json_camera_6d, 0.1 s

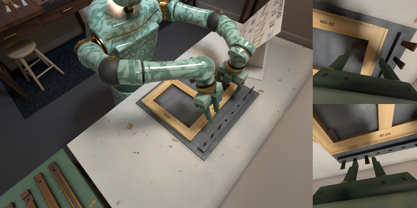R 223 39 674, 35 75 56, 72 -60 35, 41. L 327 -76 801, 7 56 83, 71 56 -43, 87. Base. Camera 688, -7 -56 -82
{"right": {"position": [0.223, 0.039, 0.674], "rotation": [-0.599, -0.283, 0.749, 0.718, -0.603, 0.347], "gripper": 0.041}, "left": {"position": [0.327, -0.076, 0.801], "rotation": [0.703, -0.614, 0.359, 0.708, 0.557, -0.434], "gripper": 0.087}, "base": [0.000, 0.000, 0.000]}

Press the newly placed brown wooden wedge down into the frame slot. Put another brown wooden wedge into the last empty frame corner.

{"right": {"position": [0.232, 0.048, 0.673], "rotation": [-0.615, -0.266, 0.742, 0.705, -0.607, 0.367], "gripper": 0.041}, "left": {"position": [0.327, -0.076, 0.801], "rotation": [0.704, -0.613, 0.359, 0.708, 0.558, -0.434], "gripper": 0.087}, "base": [0.000, 0.000, 0.000]}
